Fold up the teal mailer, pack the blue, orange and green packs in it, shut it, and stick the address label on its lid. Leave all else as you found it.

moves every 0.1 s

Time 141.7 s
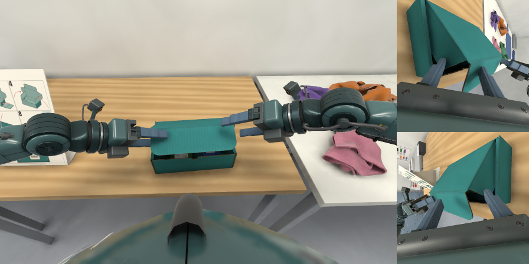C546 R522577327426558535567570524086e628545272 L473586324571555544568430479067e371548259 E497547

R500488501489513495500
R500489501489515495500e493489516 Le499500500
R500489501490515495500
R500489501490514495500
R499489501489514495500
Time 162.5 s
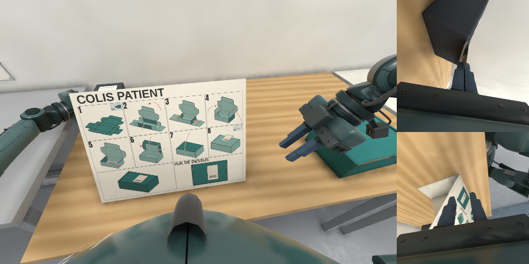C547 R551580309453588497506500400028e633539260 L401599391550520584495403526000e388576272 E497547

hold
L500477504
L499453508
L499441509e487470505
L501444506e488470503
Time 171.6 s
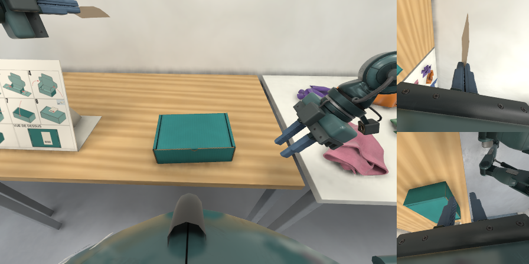C546 R548581315453588497506500400028e631539264 L434522363551522583496404528000e370538258 E497547

R470502544 L542534488492502499500
R470501543 L543533487492502499500
R470500542 L544532486492503499500
R470500543501501500500e470498541 L542532487492503499500
R471501543e468496538 L541533488492502499500
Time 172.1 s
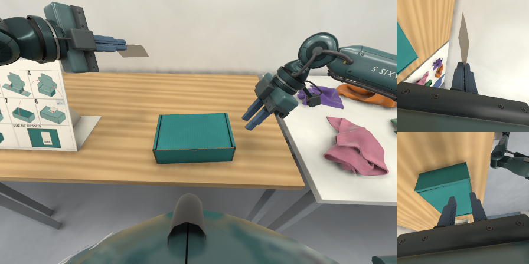C547 R531581337453588497506500400028e617540289 L457539356555533577495410542000e373541264 E497547

R471501543501501499500 L543533487491502499500
R472500541 L542532487491502499500e514507524
R475500537 L542532487492503499500e517508525
R485500523 L542532486492503499500e518511525
R495500508 L542532486492502499500
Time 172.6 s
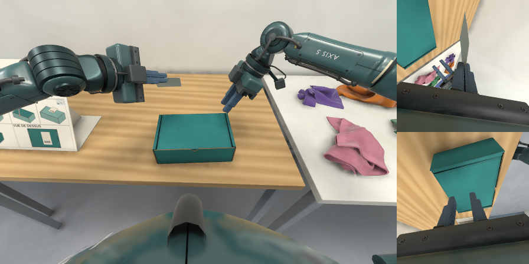C547 R519582354454589497505500400028e600539304 L479557350558543569495417556000e381546277 E497547

L542531487492502500500
L543532487492502500500
L539530488493502499500e529529521
L536527489493502499500e530537516
L521516493e520527508
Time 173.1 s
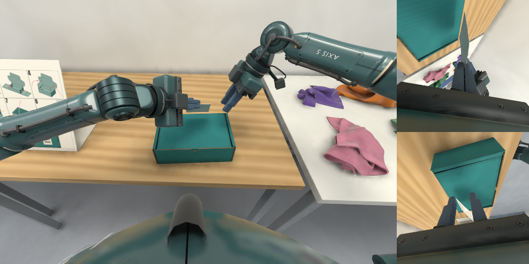C547 R519581354453588498505500400028e600539304 L500573343561551560497426567000e395560289 E497547

L507505498
hold
hold
hold
hold
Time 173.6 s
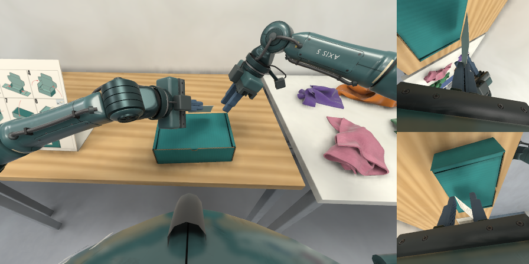C547 R519581354453588498505500400028e600539304 L501573343561551560497425567000e397562290 E497547

L499500500
L499499500
hold
hold
hold
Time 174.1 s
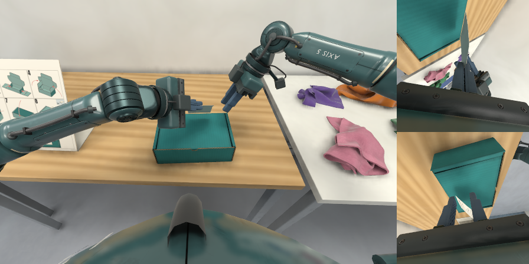C547 R519581354453588498505500400028e600539304 L501572343561551560497425567000e397562290 E497547

L500513500e501517494
R498502500 L500525500e503526490
R485511500 L500530497e502527488
R470520500 L501528494e503528486
R464525499 L501529492e502527484
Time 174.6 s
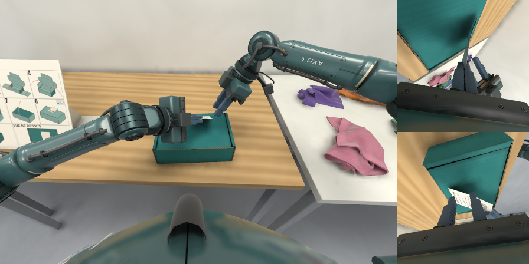C547 R510587354453588498505500400028e596541306 L501586342561551560497426567000e398574285 E497547

R467526499 L500528491
R478526500 L500523493e501519486
R487525500 L501518496e503519488
R494521500 L501510498e503512492
R498516500 L500504499500500500513e501505497
